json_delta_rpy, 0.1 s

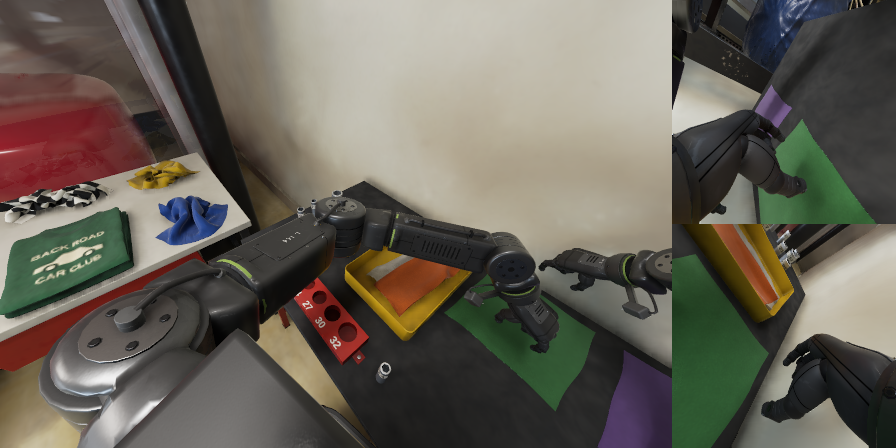R 696 -214 118, 30 -9 -95, 30 95 0, 37, tips 12 6 104, 13 73 105, 5 36 62, -8 34 56, -18 32 50. L 484 -147 118, 22 -8 -97, 30 95 -1, 37, tips 12 -5 105, 12 -74 106, 6 -37 62, -8 -34 56, -18 -33 50. Base. Head 36 44. Camera 122 47 600, 58 43 -69, 59 -81 0

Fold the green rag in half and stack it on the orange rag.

{"right": {"position": {"x": 2.9, "y": -3.4, "z": 0.8}, "rotation": {"roll": 0.1, "pitch": -0.3, "yaw": 0.0}, "grip": 0.47}, "left": {"position": {"x": 3.2, "y": -2.5, "z": 0.6}, "grip": 0.48}}
